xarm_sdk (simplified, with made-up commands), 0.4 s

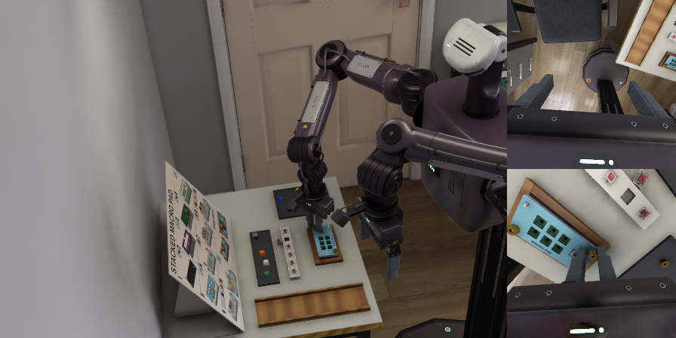R 347 -306 39, 1 0 -100, 54 -84 0, 17. L 404 193 442, 0 0 -100, 0 -100 0, 110. Base. Camera 877 1077 1532, -20 -74 -65, -94 33 -9
right.set_servo_cartesian([347.1, -306.0, 39.3, 179.7, -0.2, 32.6])
right.set_gripper_position(129)
left.set_servo_cartesian([404.0, 193.1, 441.9, -180.0, 0.1, 0.0])
left.set_gripper_position(850)
base.move(0.0, 0.0, 0.0)

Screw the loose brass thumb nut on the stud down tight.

right.set_servo_cartesian([350.6, -306.7, 38.5, 180.0, -0.1, 32.7])
right.set_gripper_position(126)
left.set_servo_cartesian([402.3, 192.0, 442.6, -180.0, 0.1, 0.0])
base.move(-0.1, 0.0, 0.0)
